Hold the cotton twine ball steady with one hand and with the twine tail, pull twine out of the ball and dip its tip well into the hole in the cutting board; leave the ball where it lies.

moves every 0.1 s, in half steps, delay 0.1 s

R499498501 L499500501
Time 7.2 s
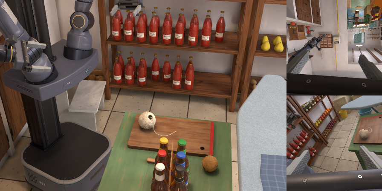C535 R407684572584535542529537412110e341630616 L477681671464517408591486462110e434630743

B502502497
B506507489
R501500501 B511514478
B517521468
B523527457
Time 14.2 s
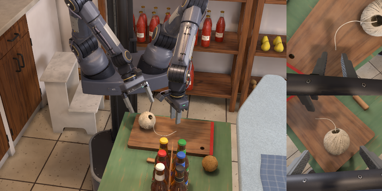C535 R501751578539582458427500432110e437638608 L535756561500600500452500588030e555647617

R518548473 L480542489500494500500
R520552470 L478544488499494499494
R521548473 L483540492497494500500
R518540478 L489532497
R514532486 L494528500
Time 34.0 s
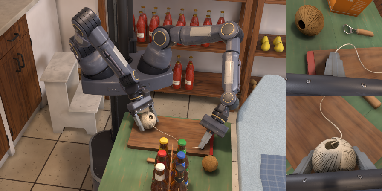C535 R509769568539582458427500431079e446654590 L560770534445564446417464542000e599685628

hold
hold
L499498501500500500514
hold
hold
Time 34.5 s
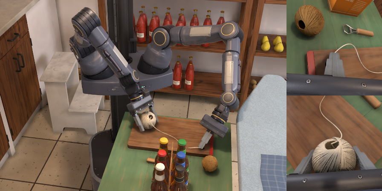C535 R509769568539582458427500431079e446654590 L560770534445564446417464542000e599685628

hold
hold
hold
hold
hold
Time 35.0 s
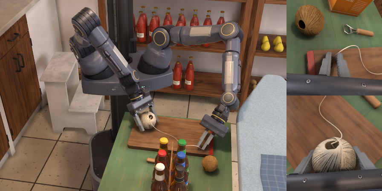C535 R509769568539582458427500431079e446654590 L560770534445564446417464542012e599685628

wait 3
L500496503
L503494506
L504494507
L503494508
hold
hold
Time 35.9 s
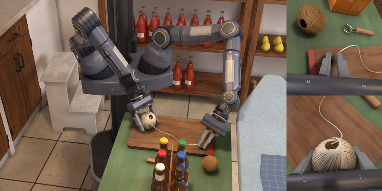C535 R509769568539582458427500431079e446654590 L561769535445564446417464542012e600684629

hold
R499498501500500500526
hold
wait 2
L499498501
hold
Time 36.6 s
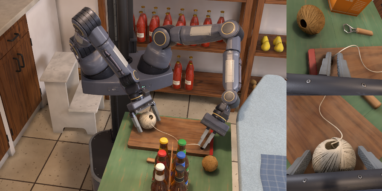C535 R509769568539582458427500431105e446654591 L561769535445564446417464542012e600684629

R496490502501502501500
R496474502504506504500
R496462502506508506500
R497462503506506506500
R497466503506506506500e536458567
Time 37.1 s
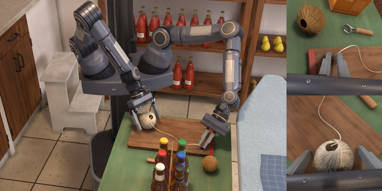C535 R509765568536584459425500434105e448648597 L561769535445564446417464542012e600684629

R499466501506508506500
R500462500504508504500
R504460496507512504491
R510460490513520507500
R515464487519528509471
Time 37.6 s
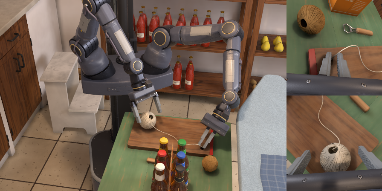C535 R509755568529587461420500440105e453639611 L561769535445564446417464542012e600685629

R524476484523536508500
R532490481524542506460
R536498476523542508472
R539500474523542508467
R538502475523542505500
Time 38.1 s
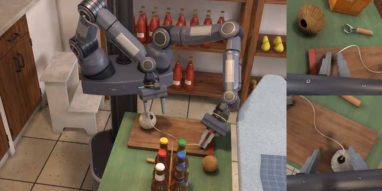C535 R518750562510596474404502472049e455648599 L561769535445564446417464542012e600684629

R536508476520542505478
R535516478520542505500
R531528482518538504489e536564462
R525542485514534500500e522568457
R518554487510530498496e516568460
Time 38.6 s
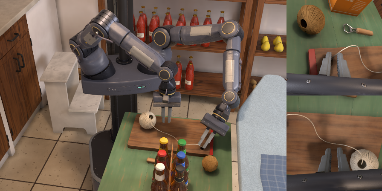C535 R527755556499600492400500510011e465663590 L561769535445564446417464542012e600684629

R517558491508526497500
R514554494508524497495
R510544496507518498500
R506528497504512498500
R501512499e500518492
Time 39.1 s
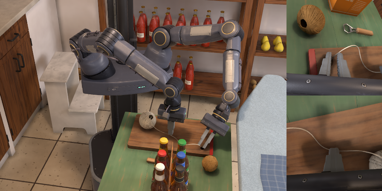C535 R531769553499600500405499530000e469676586 L561769535445564446417464542012e600684629

hold
hold
hold
hold
R502500510
R503502517
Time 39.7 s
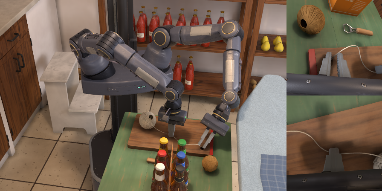C535 R532770553500600500405500532000e469676585 L561769535445564446417464542012e600684629

R502506516
R500508508
hold
R499502501
hold
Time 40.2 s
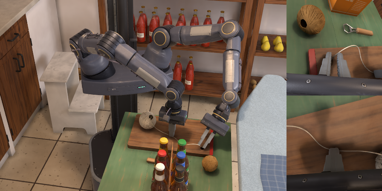C535 R532772556500600500405500531000e469676585 L561769535445564446417464542012e600684629

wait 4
R496498502
hold
hold
hold
R499500501
R499506501
R500510500
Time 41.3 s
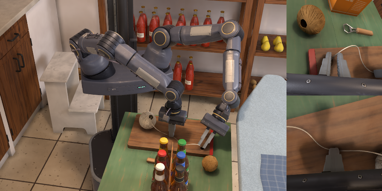C535 R532772556500600500405500531000e469677585 L561769535445564446417464542012e600684629

R499512501
R499514501
R499514501
hold
hold
hold
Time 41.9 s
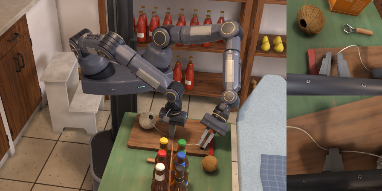C535 R532773555500600500405500532000e470678585 L561769535445564446417464542012e600685629

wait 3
L502490510
L505480518
L511470529
L512466536
L515466542
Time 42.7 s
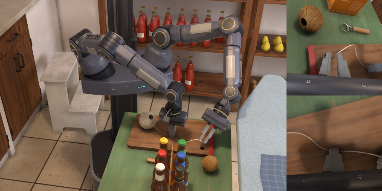C535 R532773555500600500405500532000e470678585 L563764540445564446417464542012e601680635

L515466545
L515468545
L515472545
L512478539
L509484528
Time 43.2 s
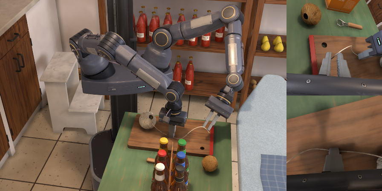C535 R532773555500600500405500532000e470678585 L567757551445564446417464542012e602673644

L505490515
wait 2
L497500500
hold
L501496501
L506494500
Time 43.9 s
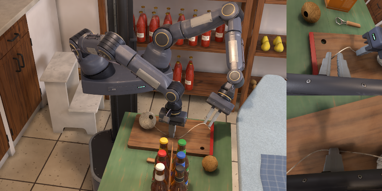C535 R532773555500600500405500532000e470678585 L568756553445564446417464542012e602671648

L508494500
L508494500
L507494501
L507492501
L508492500
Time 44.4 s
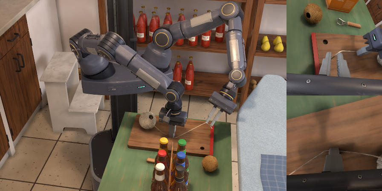C535 R532773555500600500405500532000e470678585 L570754553445564446417464542012e601670648

L508492500
L508494500
L508494500
R497512503 L508492500
L510490501
